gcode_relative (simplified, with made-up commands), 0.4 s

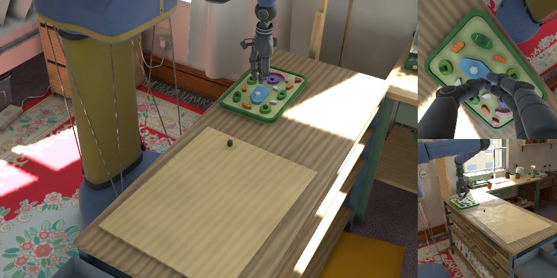R 556 162 86, 0 -1 -100, -79 62 -1, 3, tips 0 -14 176, 15 7 177, -15 16 179. Base. Camera 1455 -1329 1185, -47 62 -63, 79 61 1

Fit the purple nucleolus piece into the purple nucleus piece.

G91 G1 X-3.1 Y63.9 Z-3.6 A0.0 B0.0 C0.0 S0.0
M100 (thumb) 0.0 -1.2 0.9
M100 (middle) 0.0 -1.0 -0.2
